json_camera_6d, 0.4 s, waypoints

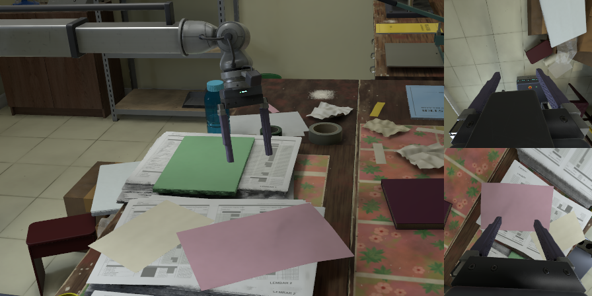R 57 10 1146, 15 98 13, -96 17 -21, 72. L -919 -379 2153, 6 90 42, 97 4 -24, 80. Camera 744, -7 -90 -42
{"right": {"position": [0.057, 0.010, 1.146], "rotation": [0.230, 0.091, -0.969, -0.962, 0.170, -0.212], "gripper": 0.072}, "left": {"position": [-0.919, -0.379, 2.153], "rotation": [0.234, -0.426, 0.874, 0.970, 0.043, -0.238], "gripper": 0.080}}

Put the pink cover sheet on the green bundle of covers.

{"right": {"position": [0.077, 0.024, 1.108], "rotation": [0.261, 0.056, -0.964, -0.952, 0.183, -0.247], "gripper": 0.072}, "left": {"position": [-0.919, -0.379, 2.153], "rotation": [0.234, -0.426, 0.874, 0.970, 0.042, -0.239], "gripper": 0.080}}
